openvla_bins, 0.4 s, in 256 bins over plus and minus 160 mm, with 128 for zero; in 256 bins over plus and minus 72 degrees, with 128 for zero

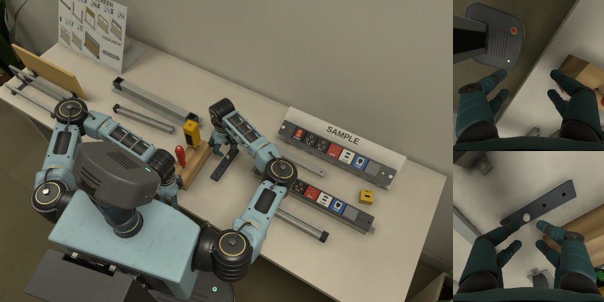R -9 -10 1336, 3 54 84, -88 41 -24, 24, tips 19 -20 131, 19 20 131, -19 20 131, -19 -20 131. L -183 158 1206, 3 55 84, 3 -84 55, 66, tips 19 41 131, 19 -41 131, -19 -41 131, -19 41 131. Base. Camera 1902, -3 -54 -84

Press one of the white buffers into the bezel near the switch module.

129 129 128 128 128 128 55 128 128 128 128 128 128 128 128 128 128 128 128 128 128 128 128 128 128 152 128 128 128 128 128 128 128 128 128 128 128 128 128 128 128
